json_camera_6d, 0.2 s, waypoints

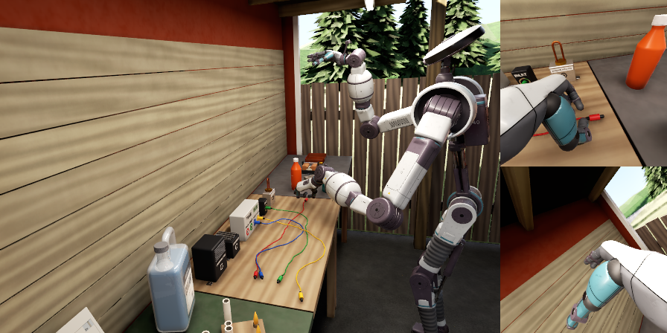R 364 -619 1977, -96 25 11, -4 -51 86, 119, tips 21 -14 152, 30 130 154, 6 130 155. L 327 184 1988, 18 73 66, 96 1 -27, 10, tips 24 -37 133, 26 -80 136, 9 -54 93. Base. Camera 1599, -7 -96 -28
{"right": {"position": [0.364, -0.619, 1.977], "rotation": [-0.267, -0.823, -0.501, -0.036, -0.511, 0.859], "gripper": 0.119, "thumb": [0.021, -0.014, 0.152], "index": [0.030, 0.130, 0.154], "middle": [0.006, 0.130, 0.155]}, "left": {"position": [0.327, 0.184, 1.988], "rotation": [0.207, -0.687, 0.696, 0.962, 0.014, -0.272], "gripper": 0.010, "thumb": [0.024, -0.037, 0.133], "index": [0.026, -0.080, 0.136], "middle": [0.009, -0.054, 0.093]}, "base": [0.000, 0.000, 0.000]}

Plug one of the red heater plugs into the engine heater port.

{"right": {"position": [0.364, -0.619, 1.977], "rotation": [-0.266, -0.823, -0.501, -0.036, -0.511, 0.859], "gripper": 0.119, "thumb": [0.021, -0.014, 0.152], "index": [0.030, 0.130, 0.154], "middle": [0.006, 0.130, 0.155]}, "left": {"position": [0.331, 0.186, 1.992], "rotation": [0.232, -0.694, 0.682, 0.953, 0.022, -0.302], "gripper": 0.010, "thumb": [0.024, -0.037, 0.133], "index": [0.026, -0.080, 0.135], "middle": [0.009, -0.054, 0.093]}, "base": [0.000, 0.000, 0.000]}
